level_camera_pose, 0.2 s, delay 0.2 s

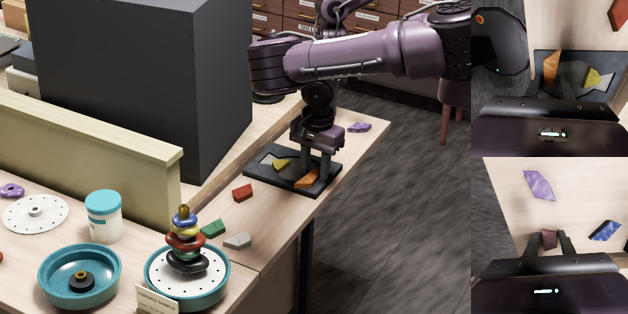R 218 987 1692, 0 100 0, -53 0 -85, 39. L 163 974 1426, 0 100 0, -81 0 58, 36. Base. Camera 1007, -1 55 84, 100 1 0
R554747673500600500447500415039 L541743607500600500419500558036 B500500500

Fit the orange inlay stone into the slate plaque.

L539743604500600500418500557036
